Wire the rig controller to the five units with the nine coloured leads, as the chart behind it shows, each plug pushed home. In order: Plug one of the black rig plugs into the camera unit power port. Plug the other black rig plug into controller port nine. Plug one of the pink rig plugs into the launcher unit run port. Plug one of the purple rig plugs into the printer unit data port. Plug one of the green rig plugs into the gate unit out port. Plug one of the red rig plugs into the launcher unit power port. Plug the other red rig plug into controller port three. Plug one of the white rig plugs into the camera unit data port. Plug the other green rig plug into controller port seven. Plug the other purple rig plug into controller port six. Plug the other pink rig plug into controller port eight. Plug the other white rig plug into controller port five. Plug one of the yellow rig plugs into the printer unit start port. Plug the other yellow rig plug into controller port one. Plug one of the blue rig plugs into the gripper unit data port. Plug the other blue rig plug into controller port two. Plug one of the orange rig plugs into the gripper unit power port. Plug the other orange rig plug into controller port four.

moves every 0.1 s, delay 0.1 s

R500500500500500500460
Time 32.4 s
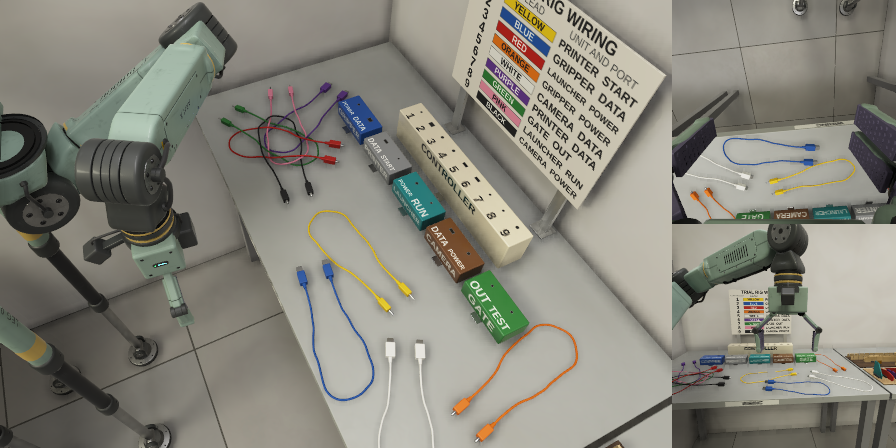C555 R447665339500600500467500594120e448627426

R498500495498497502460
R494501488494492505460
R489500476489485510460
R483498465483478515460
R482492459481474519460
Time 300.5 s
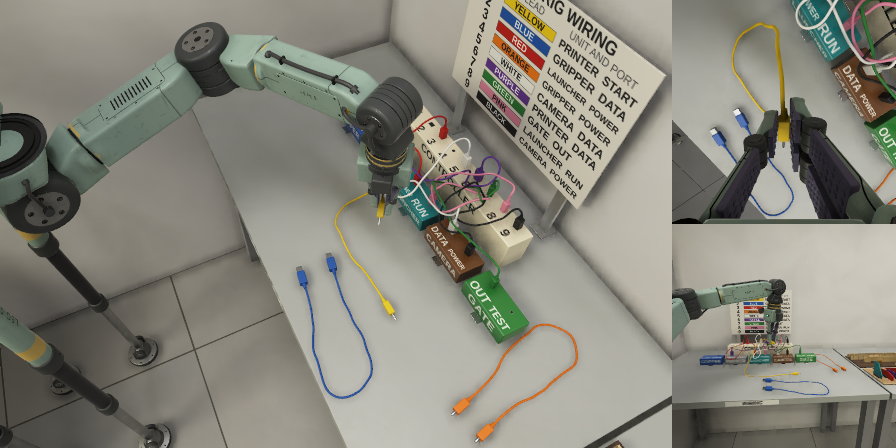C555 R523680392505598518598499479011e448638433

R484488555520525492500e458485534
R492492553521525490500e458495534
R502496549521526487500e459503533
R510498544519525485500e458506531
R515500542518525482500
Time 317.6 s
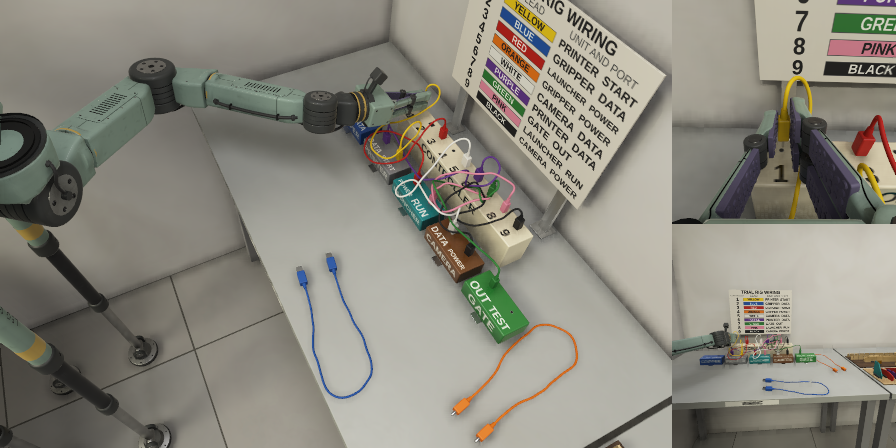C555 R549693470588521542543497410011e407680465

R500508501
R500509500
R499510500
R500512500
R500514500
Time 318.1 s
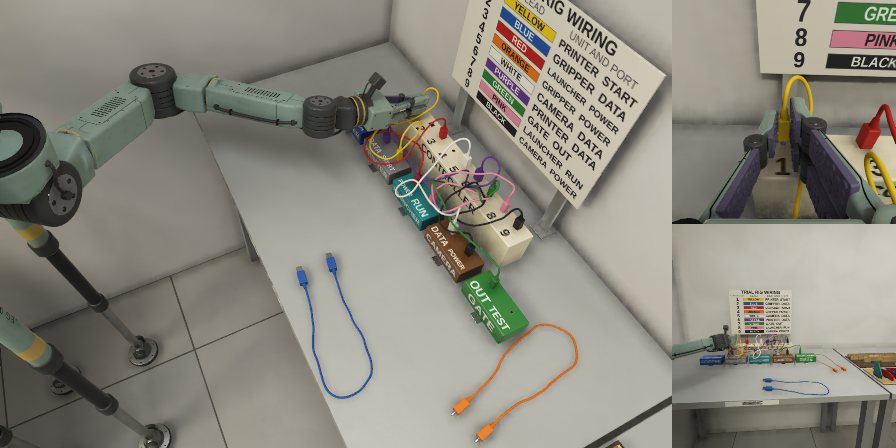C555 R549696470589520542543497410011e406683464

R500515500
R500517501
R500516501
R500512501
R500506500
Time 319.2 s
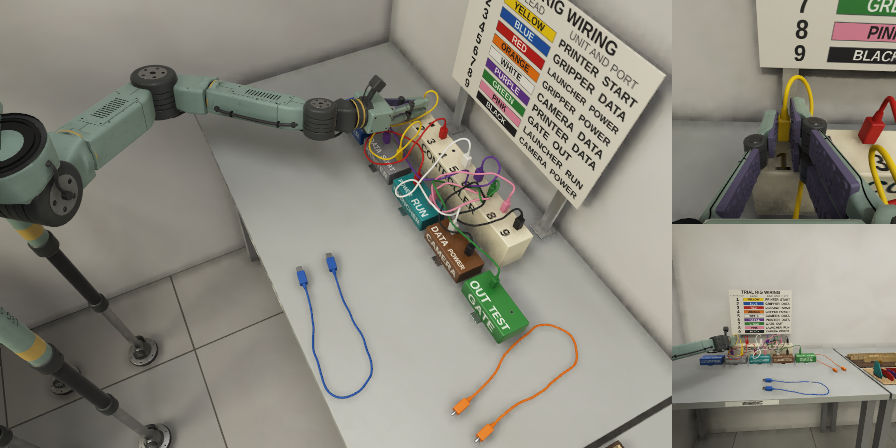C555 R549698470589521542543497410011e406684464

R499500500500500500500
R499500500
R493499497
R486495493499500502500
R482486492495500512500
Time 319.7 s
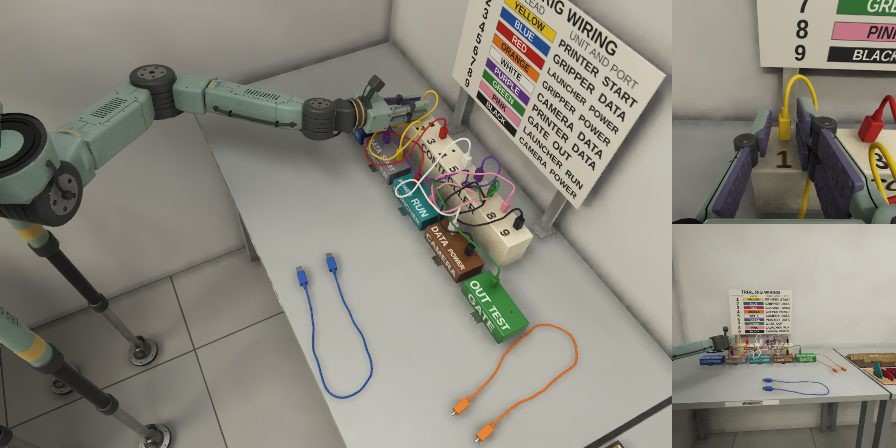C555 R548697470589521542543497410024e405684465

R481477492491500522500e500434509
R481469492488498528536
R485469489484493533500e529447491
R489465487480486536500e551454478
R493469481476477535500
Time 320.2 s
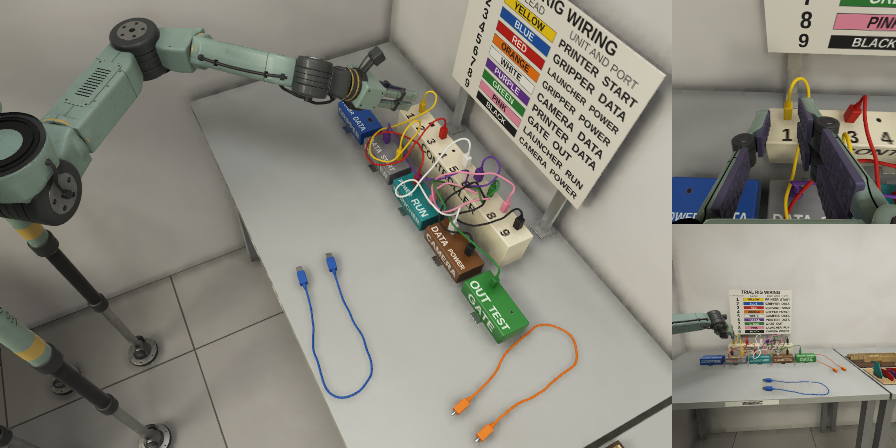C555 R539686467573556539548499412030e407658466

R495470480477468529500
R493478474478461521500e560464452
R490485470481456514500e548474456
R486491466486453508500e534486465
R484497463489451504500e525495474
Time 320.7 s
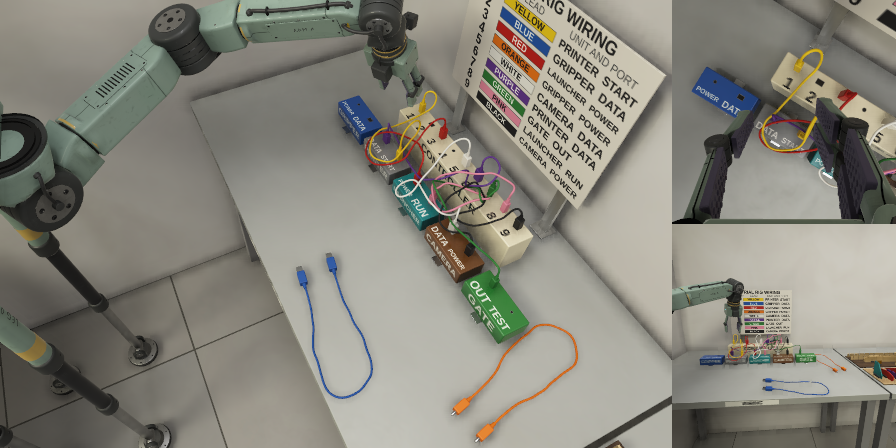C555 R535674455519593531588499453060e436640447

R483500462490450502500e517497481
R482500461490450500500e506493489
R481500461490451498500e499491497
R481500461491451496500e494495505
R481501461492451495500e490501511
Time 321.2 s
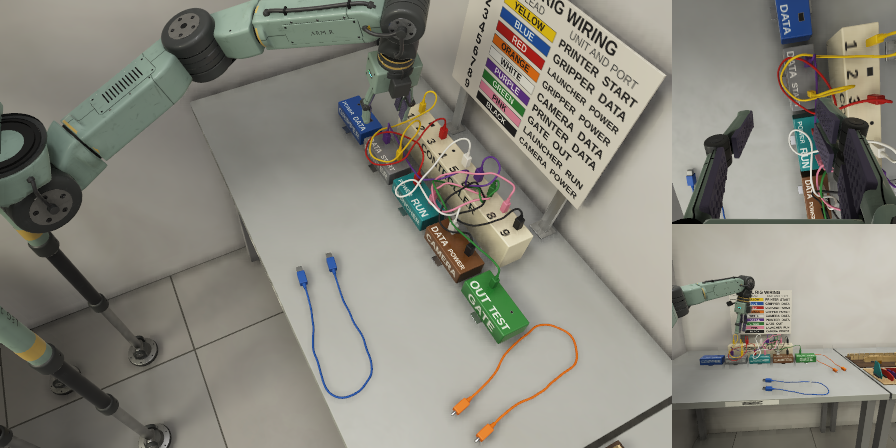C555 R526673436494598517593499537060e443636439

R481501460492451494500e487503515
R481501460493451493500e483503517
R480500459494450491500e481499517
R481501458496450491500e482496514
R481501457498451491500e485492509
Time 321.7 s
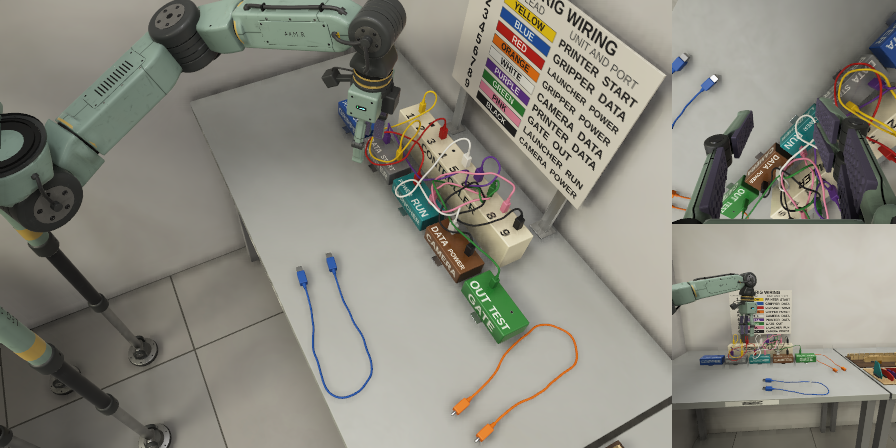C555 R516673416499600502531498595060e436636446

R481501455500450490500e491491503
R483503458501451491500
R485509460502450492500
R488517464502450495500
R490526468502451497500e516489481
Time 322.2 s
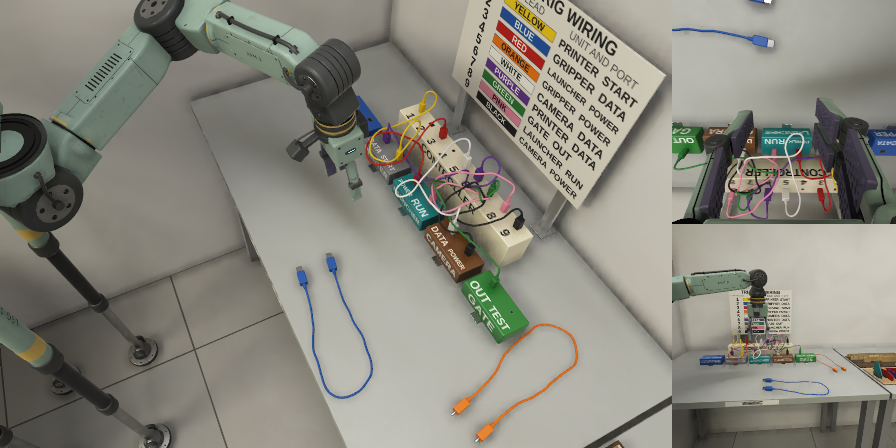C555 R507675394512599509446499584060e432631446

R492532472501450498500e519493479
R493537474501450499500e521498478
R494540477501452499500e522505479
R496546483501457499500e521512483
R498549489501464500500e518518489
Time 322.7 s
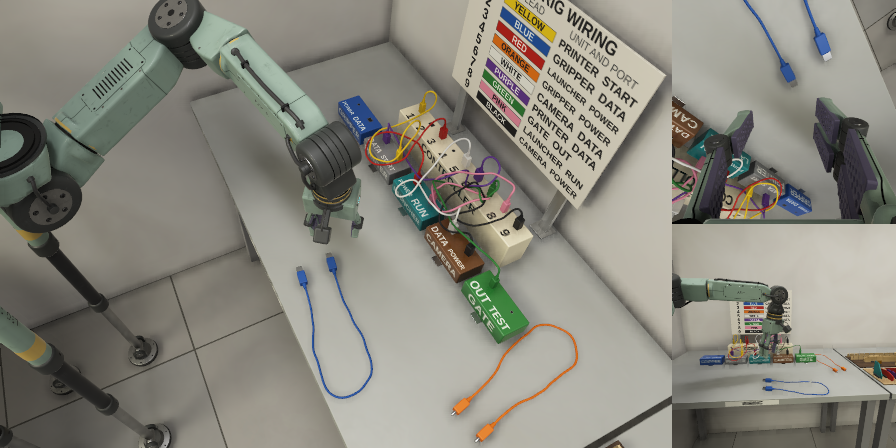C555 R503692380502598520401499513060e442629436

R500541495500476500500e513518494
R500531498500485500500e508514498
R500516499
hold
hold
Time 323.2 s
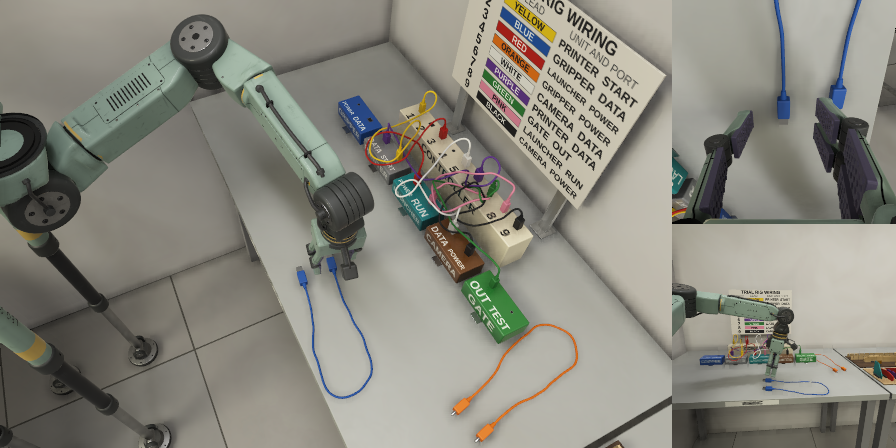C555 R502710377494598520404499473060e449636432

hold
hold
R500501500500499500476
R500507501
R500515501
R500522501
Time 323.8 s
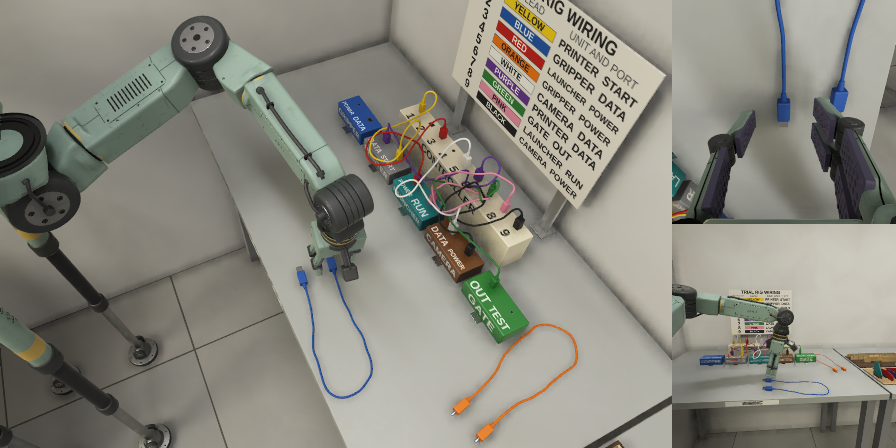C555 R502712377494598520404499473052e449636432

R500524500
R500519500
R500513500
R500506500
R500503500500500499464
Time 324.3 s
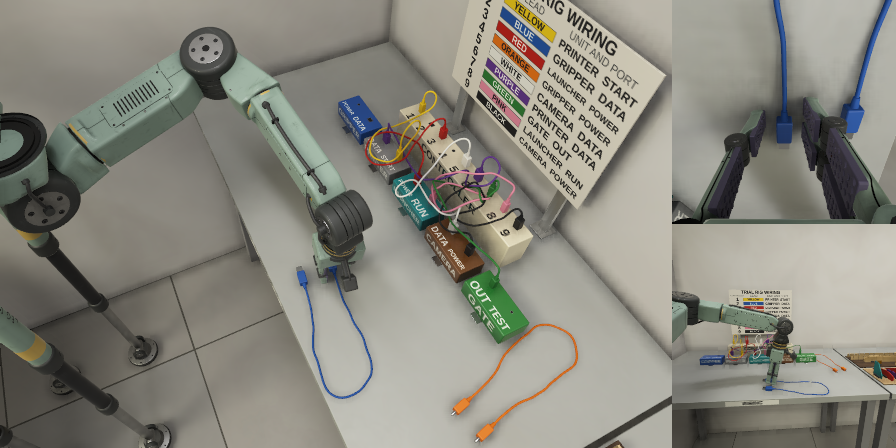C555 R502720377493598520404499473036e450642433

hold
R501503500500500500500
hold
hold
hold
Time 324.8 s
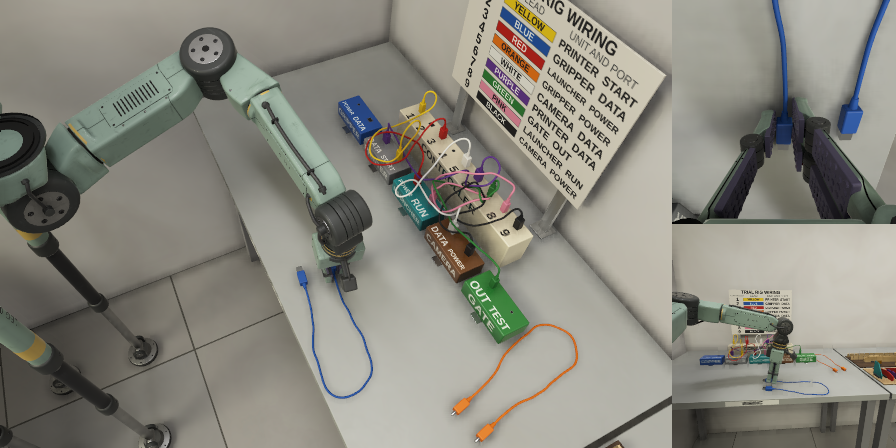C555 R502721377493598520404499473016e450642433

hold
hold
R501501501
R501491501e498492499
R501478501e496486499
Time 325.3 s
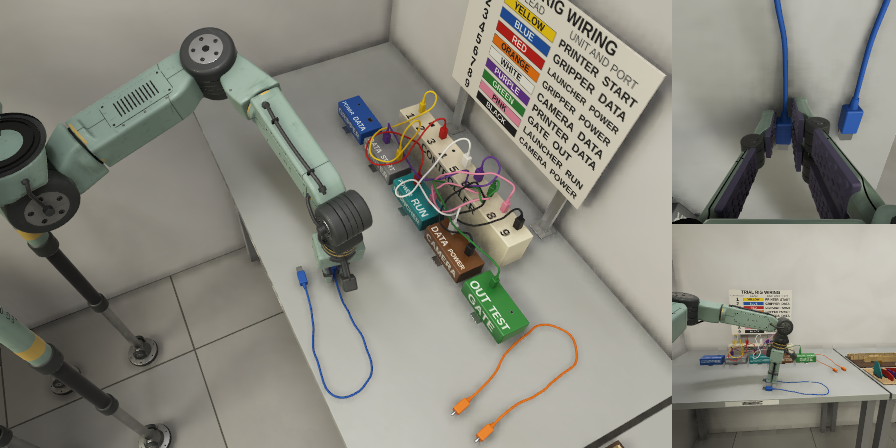C555 R502721377493598520404499473015e450642433

R500469500e494482499
R500471500
R500482500
R500493500
hold
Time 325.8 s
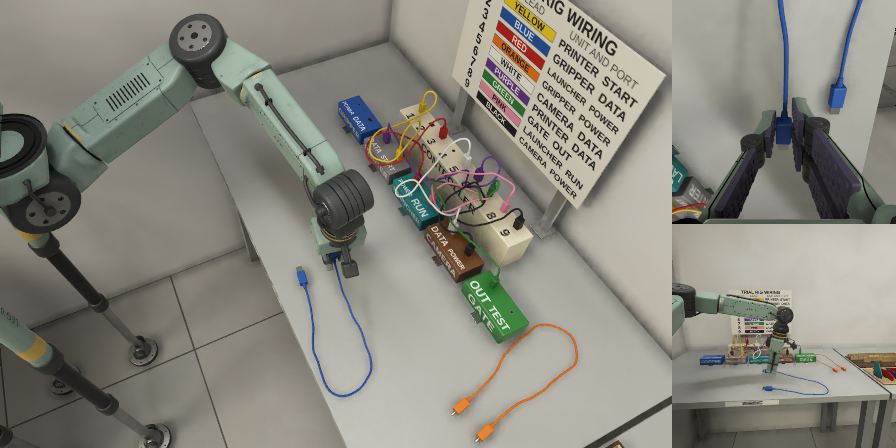C555 R502709377494598520404499473015e448636433

hold
R500496504499510500500
R499491509498522500500
R498485515497535500500e482495520
R498481519497543500500e477494523
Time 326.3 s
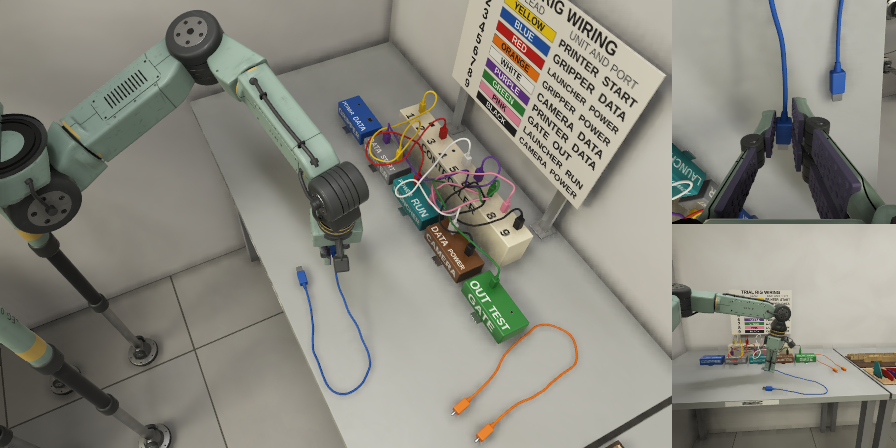C555 R502706379498598519400499492015e446635435

R498479521497548501500e474498526
R498480522497549501500e474504526
R499480522497548502500e476506524
R499479523498550503500e477508522
R500479523498550503500e481510518
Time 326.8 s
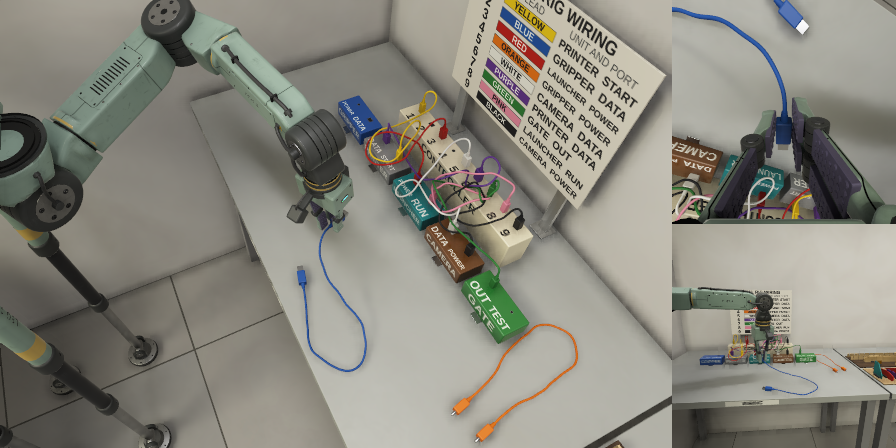C555 R501696390509599510428500569015e433635448

R501480524499549503500e484510515
R501480524499549504500e488509511
R501480523500549504500e493508507
R503482526501550504500e497507504
R504484529502548504500e499504502
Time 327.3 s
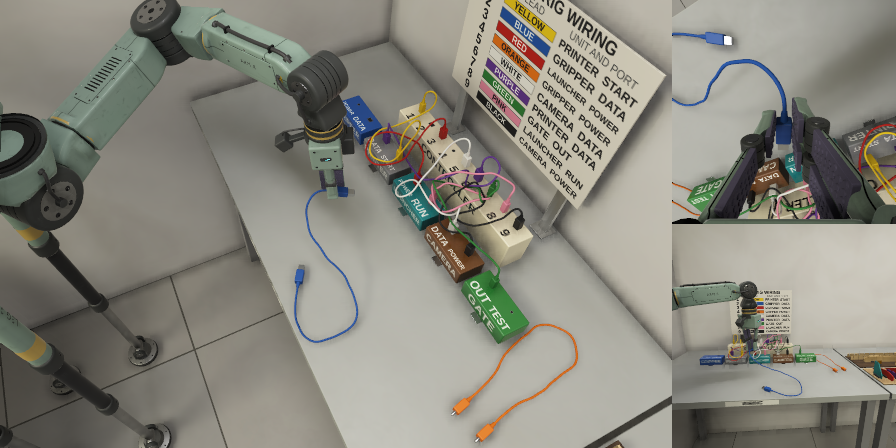C555 R502685402507600500507500600015e426640455

R505487535502549505500e500503501
R506491540503549506500e498493499
R507495544505549505500e498489498
R507496547507549504500e498492499
R507497547508549503500e497499501
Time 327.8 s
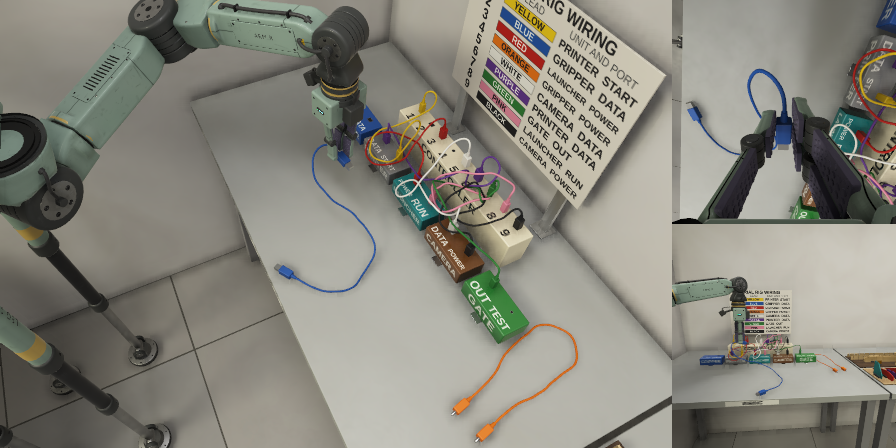C555 R505680422498600502580500560015e425639455

R507497549508549502500e495500503
R507498547509548501500e491500505
R508498547510548499500e486500508
R510501546515546497500e481500510
R512503546519544493500e473503514
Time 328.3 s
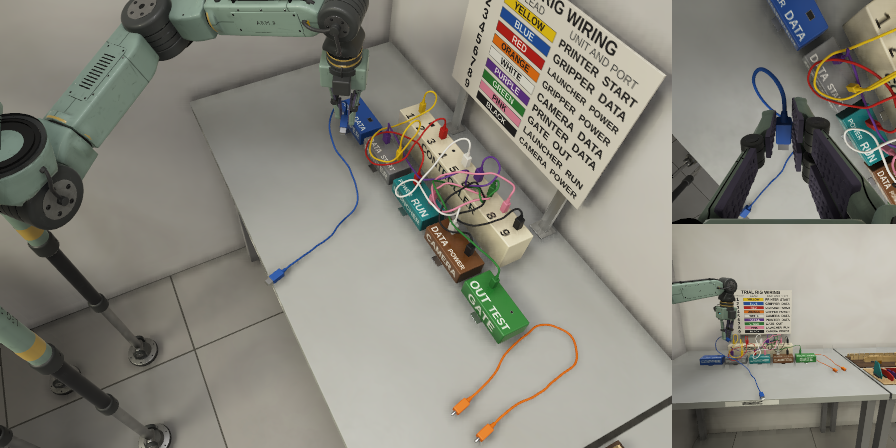C555 R508679447504598517598499479015e421639457

R515508546524541487500e465512519
R517512544526536481500e456523523
R518517541527533475500
R515520536525529471500
R509525523523522469500
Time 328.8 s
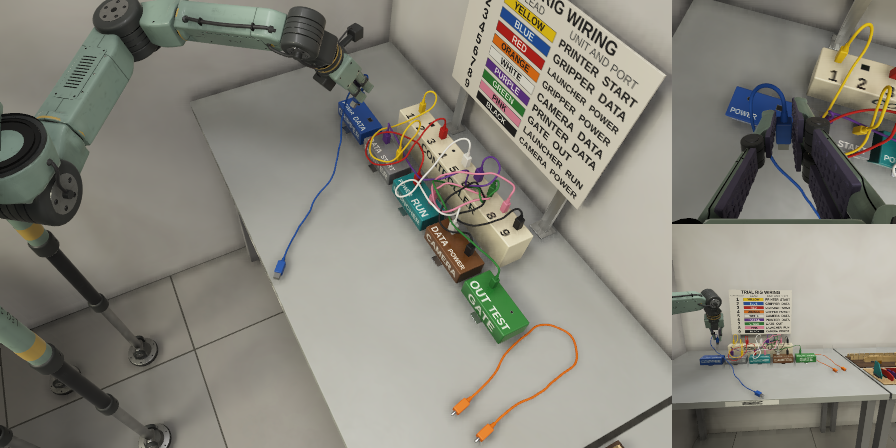C555 R516685470549577541564500423015e403647466

R504529510519515468500
R503533502516511468500
R504534500514509469500e464599486
R506526499509507478500e480579482
R508516499504504489500e495544487
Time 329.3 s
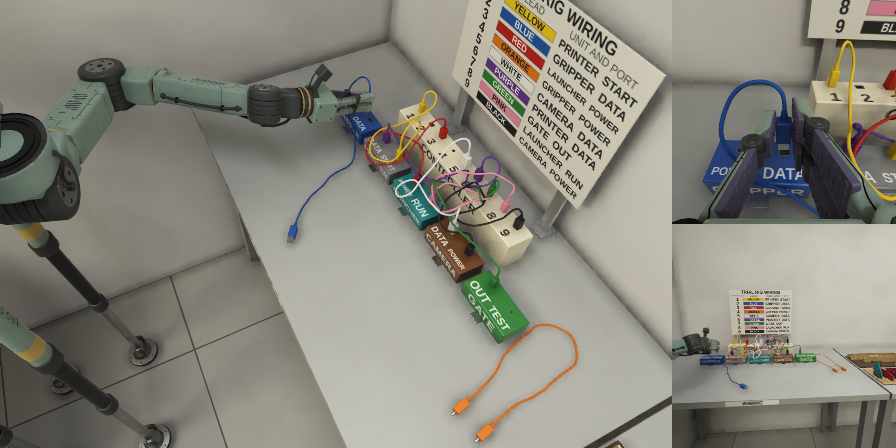C555 R519700475586527543545498411015e378683469

R506506500e502512496
hold
R500501499500500500500
R500500499
hold
hold
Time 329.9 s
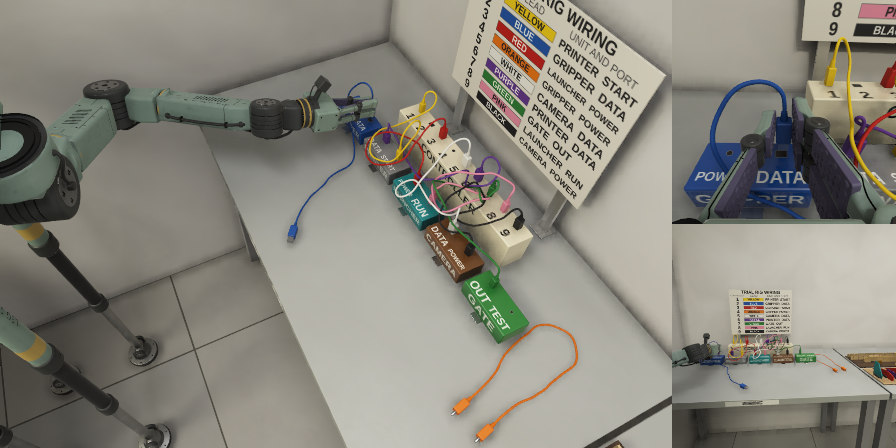C555 R521702475588522541543497410015e377694465

R500504501
R499507501501500500500
R499509501
R500509500
R500509500
R500510500
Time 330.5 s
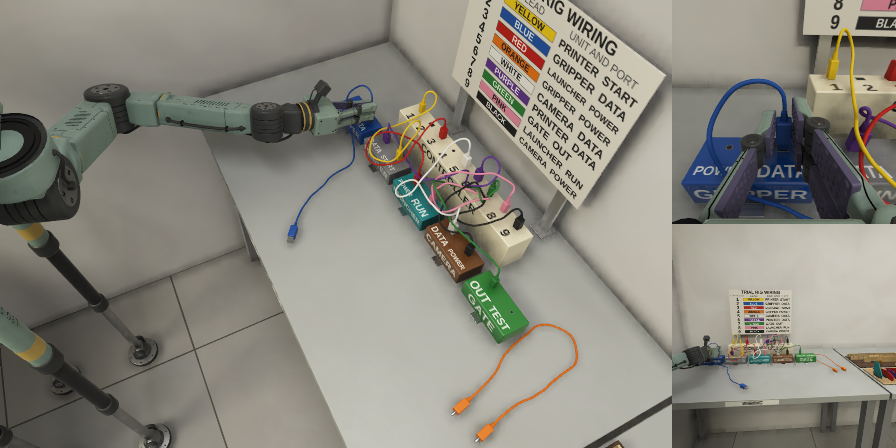C555 R520705476588521542543498410015e377696465

R500511500
R501512500
R501515500
R501516500
R501513500
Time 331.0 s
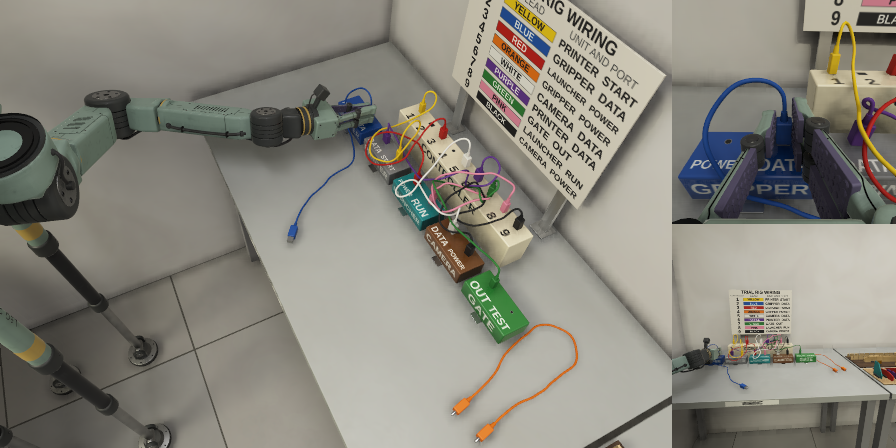C555 R520708476589520542543499410015e377700463

R501512501
R501506501
R501501501
R501500500
R501500500
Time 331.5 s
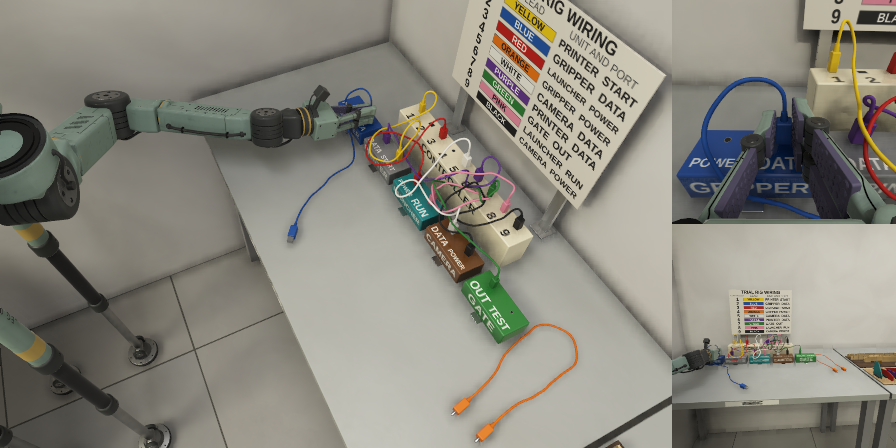C555 R520708476589520542543498410015e376699464

hold
hold
R500501500500500500513
hold
hold
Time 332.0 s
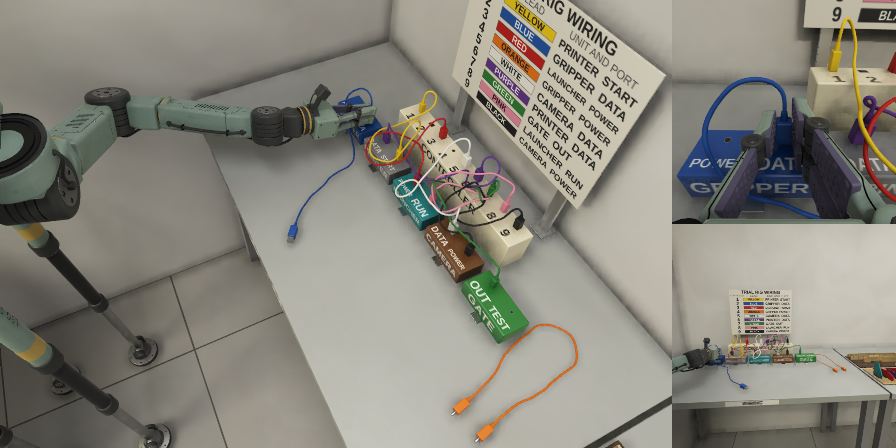C555 R520708476588521542543498410015e377698464

R499500500
R494499497
R489494493499499501500
R490479488498493505500
R495463483495486511532
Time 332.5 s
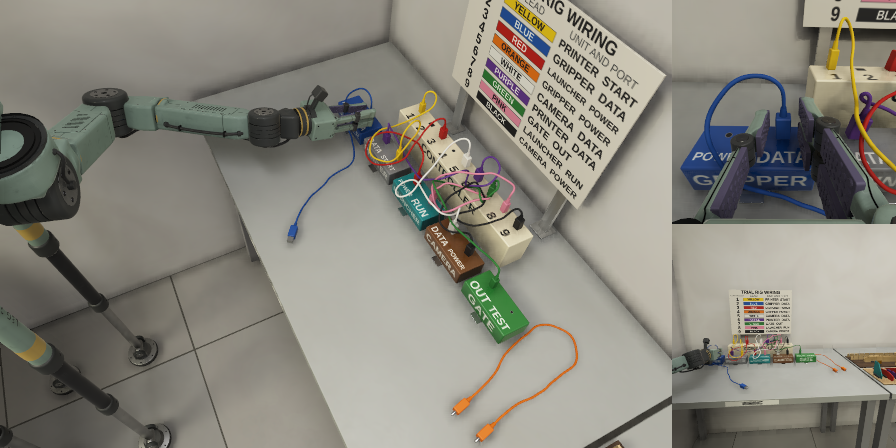C555 R518708475588522542543498410028e375698464

R499455478491484517500e549447514
R498456477487485522500e555442509
R495464478482488526500
R492469477479491528500
R490475476477492527500
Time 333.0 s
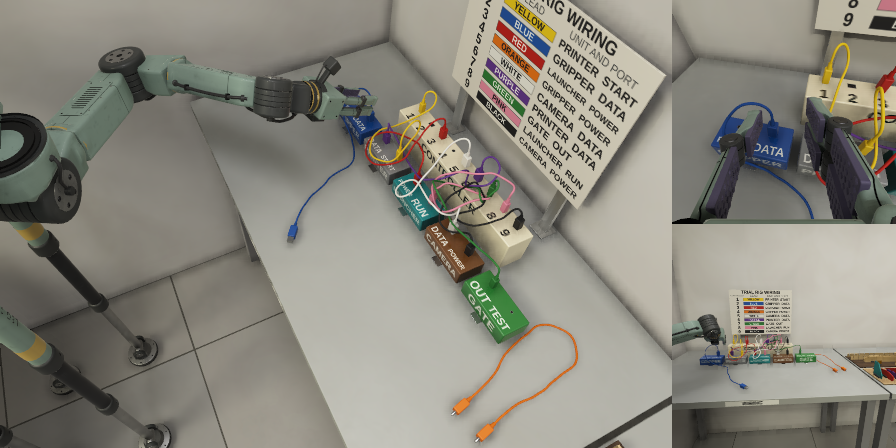C555 R516688465565554553563500423047e395674469

R487478472476491526500
R482486464475489524500e534459487
R478494457476487521500e521453488
R474501452479485517500e511452489
R472508449482484514500e504461491
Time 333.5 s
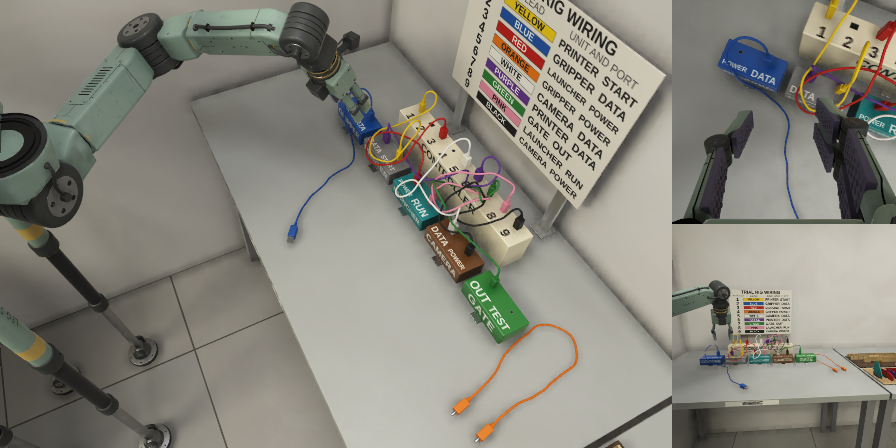C555 R508680449527592530576499435060e412653464

R470512449483483512500e498467493
R470514449483483510500e498485497
R470516450483483509500e498504502
R472520453483485508500e498516505
R476527459484487506500e495522507
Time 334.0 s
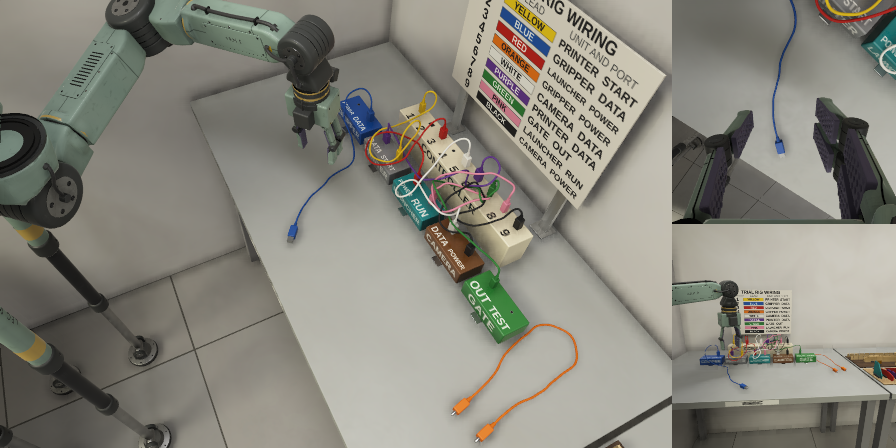C555 R493686423503600505591499459060e413641462

R479534465486488505500e494527508
R484539473489491504500e494531508
R488541480491493503500e493530507
R492535486493495501500e495525504
R494527490495497501500e494519504
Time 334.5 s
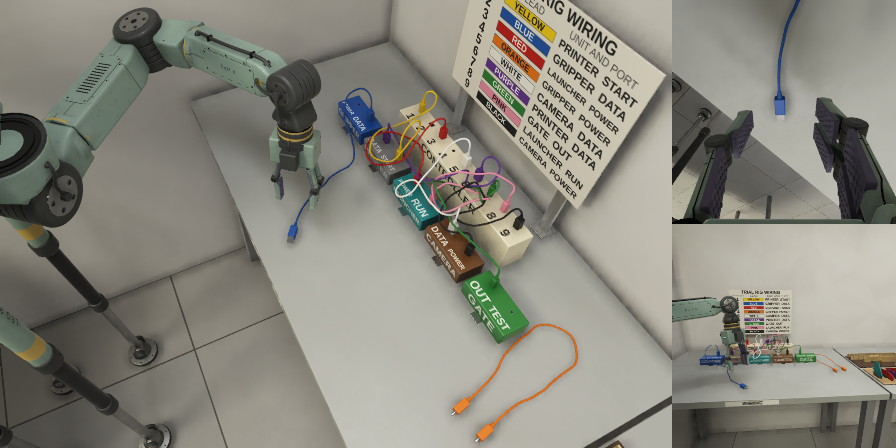C555 R483703407496599484597500476060e410654465

R496514494
R499505498
hold
hold
R500507500500500500476
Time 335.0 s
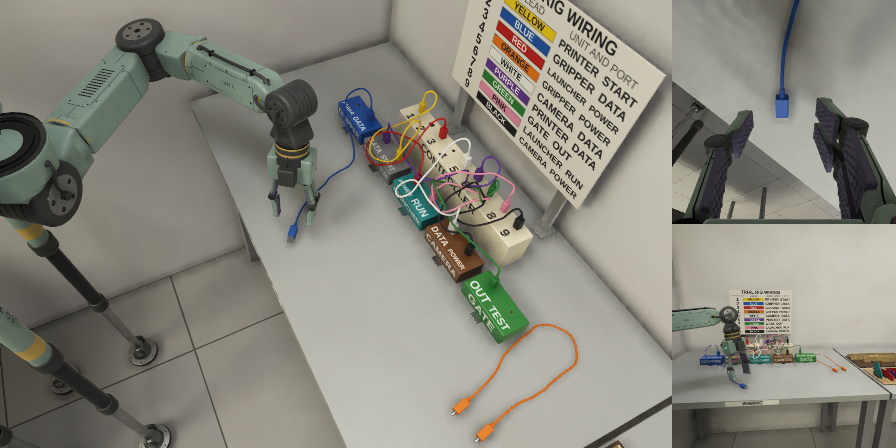C555 R482710404496598480598500479060e409659466

R500515500
R500523500
R501524500
R500520500
R500512500
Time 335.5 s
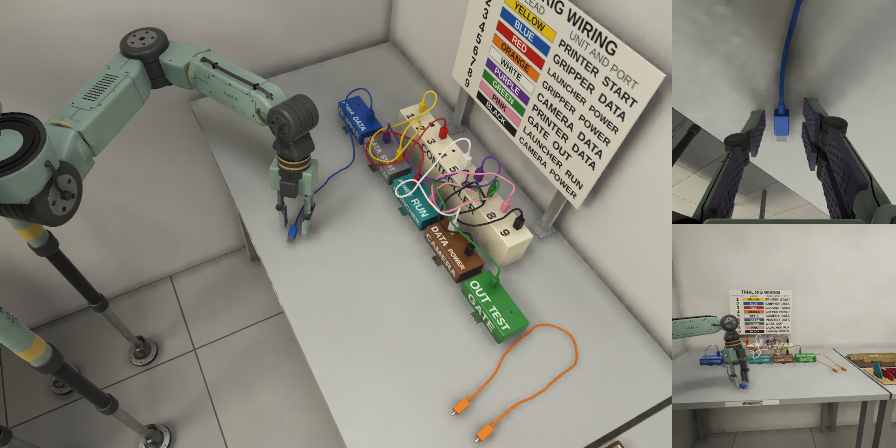C555 R482719404496598479598500479036e409664466

R500506500
R500503500500501500464
Re501497500
hold
hold
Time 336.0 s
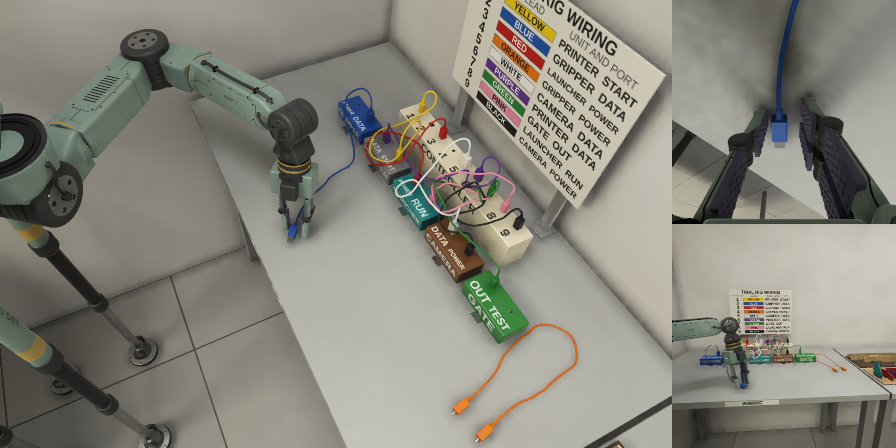C555 R483720404497598480598498478029e409665466

hold
R498503500
hold
hold
R499501500
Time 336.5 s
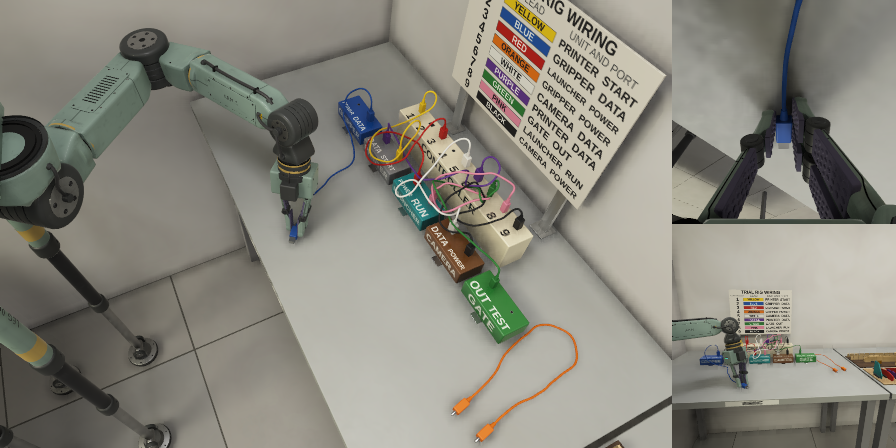C555 R482721404497598480598499478015e408664466

R499491500
R499479500
R499470500
R500471500
R500481500e500488500
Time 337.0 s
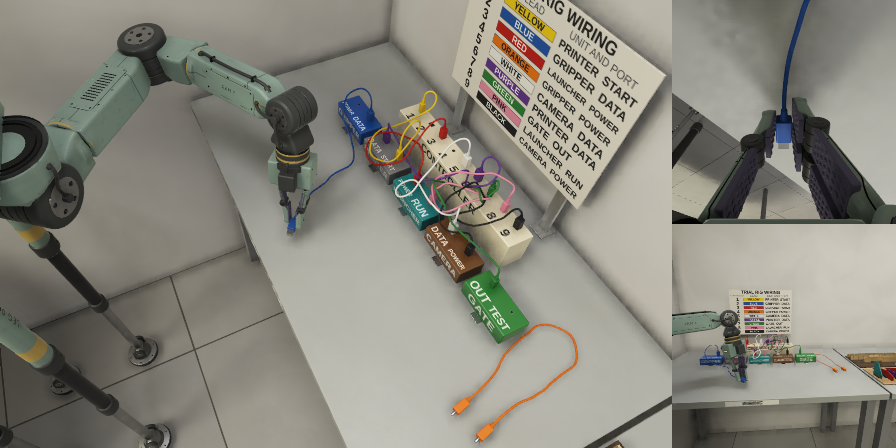C555 R482712404496598480598499478015e409662466

R500493500
hold
hold
hold
R507488501504505499500
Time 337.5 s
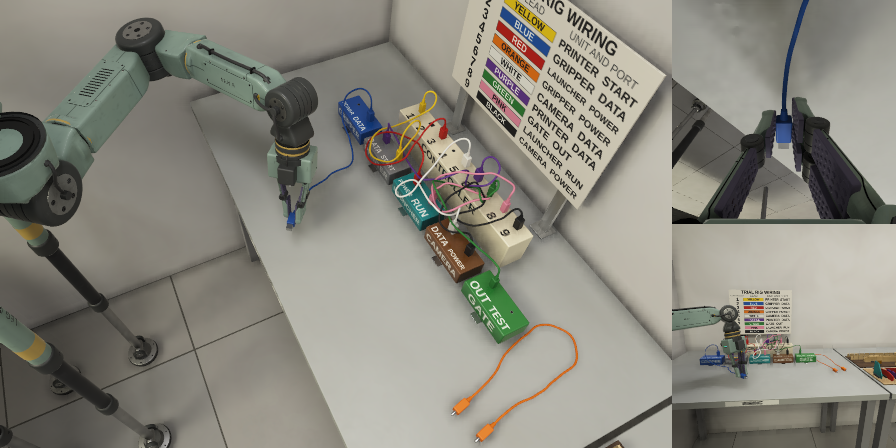C555 R482709404496598480598500478015e409658466

R514474503508511498500
R523458504513518495500e526465485
R528450506517523493500e526458481
R533447510519525490500e523457479
R536451514520525487500e515463482
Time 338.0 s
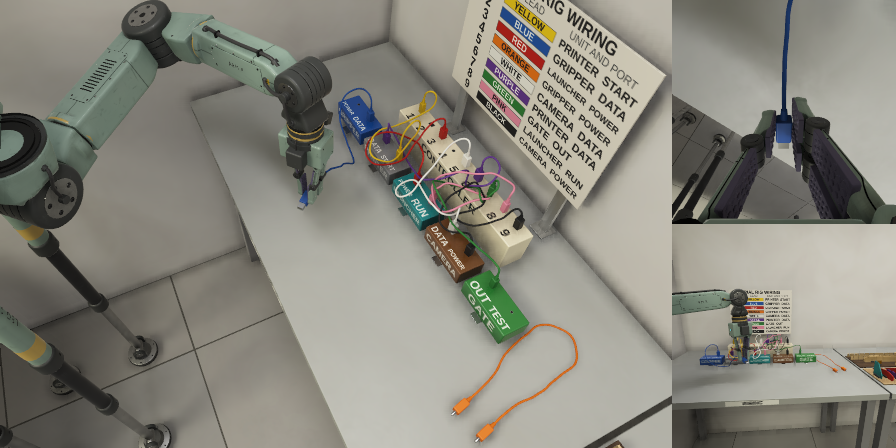C555 R492691407501600500588499452015e418646461

R539459520521525484500e505471488
R540466525521524481500e496480495
R541473530520522478500e487488502
R541478533519520476500
R541483537518517475500
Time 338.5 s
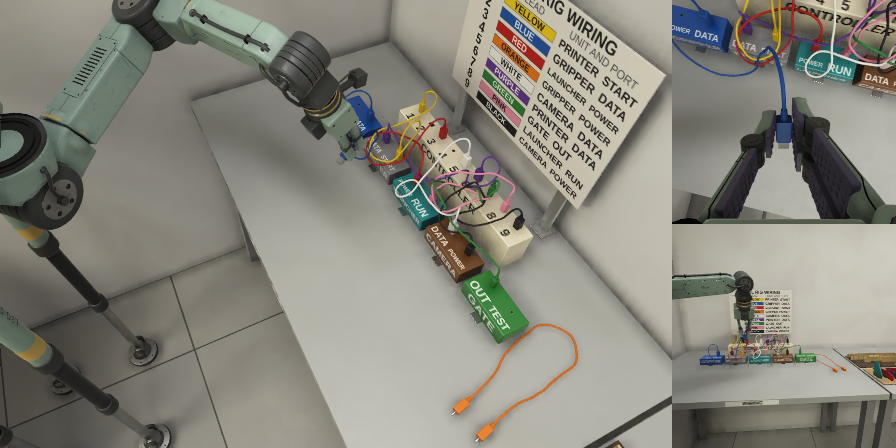C555 R512672419536589527561500421015e420633456

R540489539516514475500
R539495542514510475500e477520517
R537500543512507475500e481524515
R536504542511504476500
R535508541511503478500
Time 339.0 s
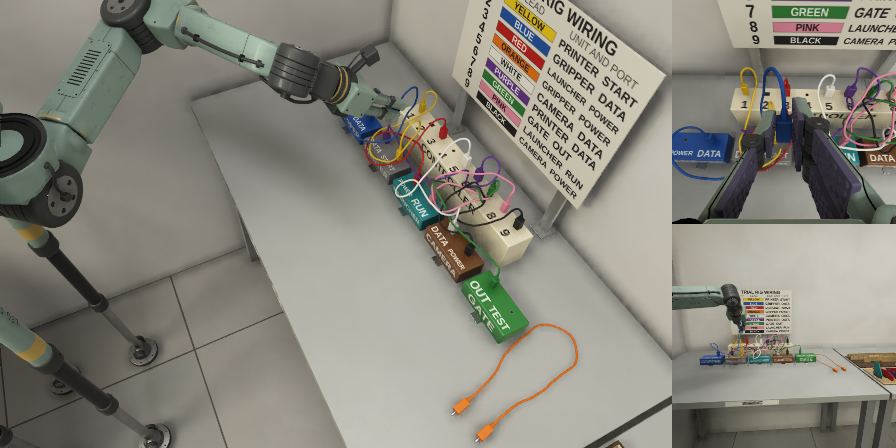C555 R532668439573557537545500411015e410639462

R534513536509502481500
R533518532507501483500
R531521526506501486500
R529522522505501489500
R524520517504500492500
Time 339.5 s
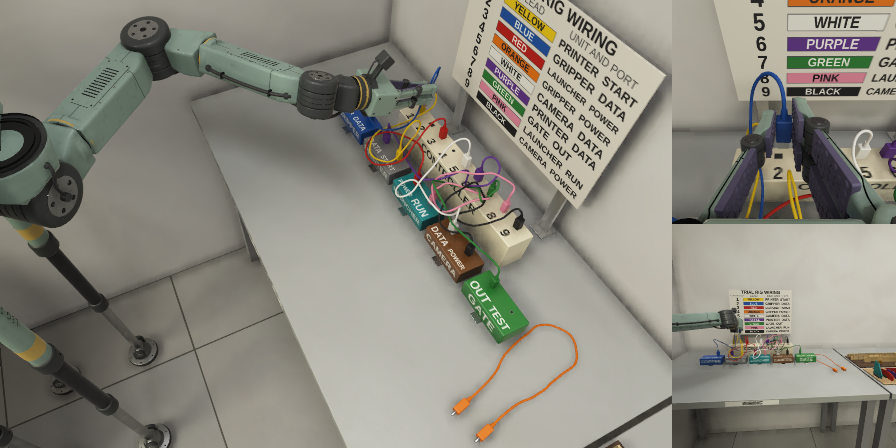C555 R549675456586529541543501410015e412657465

R518518512502500494500
R509511506501500496500
hold
hold
hold
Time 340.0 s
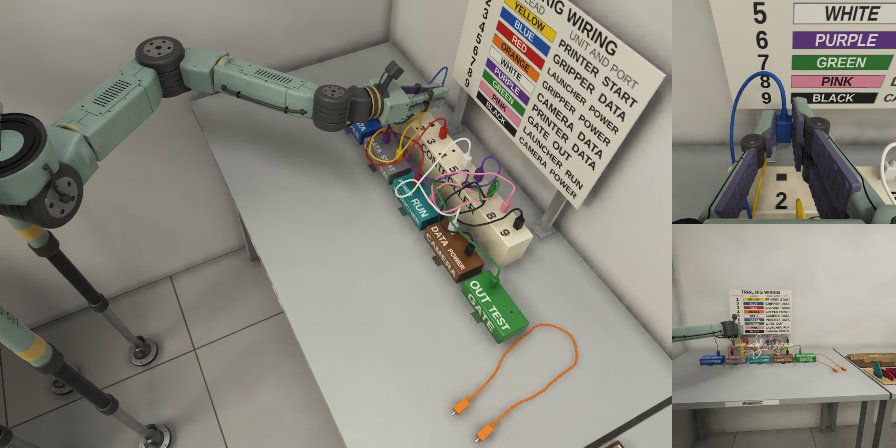C555 R555680460588521542543500410015e415667463

hold
hold
hold
hold
R500506501
R500513501
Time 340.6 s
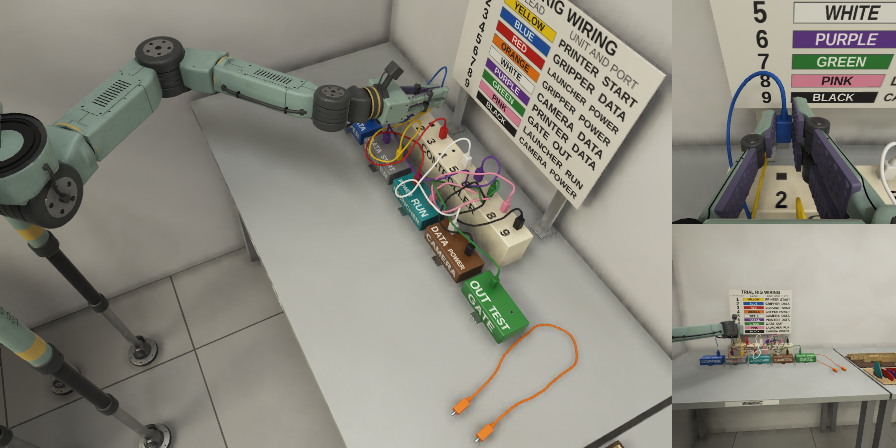C555 R555681460588521542543500410015e415667463

R499521501501500499500
R498525501
R498522500
R499514500
R499506500
